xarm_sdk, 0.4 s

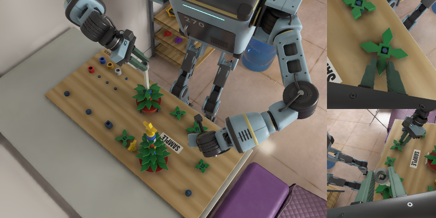R 443 -88 296, -25 65 -72, 94 34 -1, 27. L 475 175 32, -43 -31 -85, -58 82 -1, 20. Base. Camera 924 277 1007, -43 -26 -86, -51 86 -1
right.set_servo_cartesian([443.3, -87.6, 295.8, -179.1, -44.1, 109.5])
right.set_gripper_position(206)
left.set_servo_cartesian([475.2, 175.4, 32.4, -179.6, -31.8, -144.9])
left.set_gripper_position(156)
base.move(0.0, 0.0, 0.0)

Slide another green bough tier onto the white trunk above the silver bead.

right.set_servo_cartesian([443.6, -87.4, 228.4, -179.1, -44.1, 109.5])
right.set_gripper_position(125)
left.set_servo_cartesian([474.8, 171.9, 60.8, -179.6, -31.8, -143.6])
left.set_gripper_position(72)
base.move(-0.1, 0.0, 0.0)
